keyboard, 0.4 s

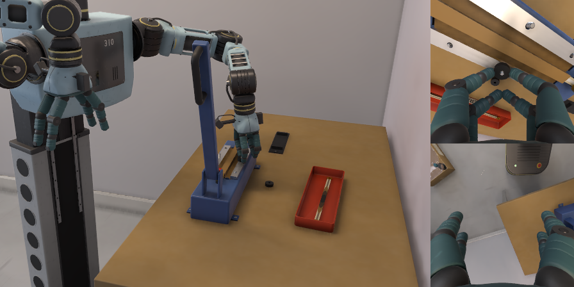R -269 336 854, 0 100 0, 57 0 82, 112, tips 19 -66 131, 19 66 131, -19 66 131, -19 -66 131. L 112 543 1234, 12 99 3, -21 0 98, 19, tips 18 18 130, 19 -18 131, -19 -6 127, -19 7 127. Base. Camera 640, 1 38 92, 100 -3 0

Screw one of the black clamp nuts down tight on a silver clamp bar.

L> a6 r2 w9 q35 z13 thumb 0 9 1 index 1 -10 1 middle 0 -14 3 ring 0 14 3
